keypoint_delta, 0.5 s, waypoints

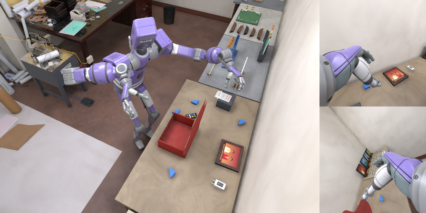R -95 815 678, 79 35 -51, -56 6 -83, 96, tips 15 -12 123, 21 106 124, 4 106 125, -13 107 122. L 476 965 956, -16 77 -61, -79 27 54, 69, tips 15 -5 125, 24 -89 125, 6 -89 125, -10 -40 66. Base. Camera 1269, 0 77 64, 100 -1 0

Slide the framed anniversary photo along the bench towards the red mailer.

R501500499499501500499501500 L500500499504499498497502503t500500500i500500500m500500500r500500499 B550518340
